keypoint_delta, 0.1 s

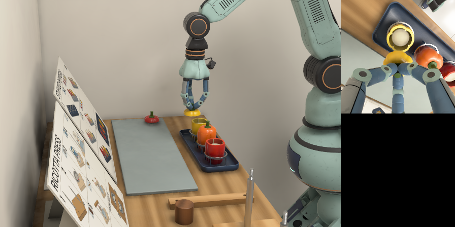R 79 481 1449, -1 100 -1, 32 0 -95, 5, tips 0 -10 146, 8 4 146, -11 6 147. Camera 616, 1 33 94, 100 -2 0

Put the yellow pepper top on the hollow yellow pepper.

R513494507504500497502500507t500508496i490494494m511493494
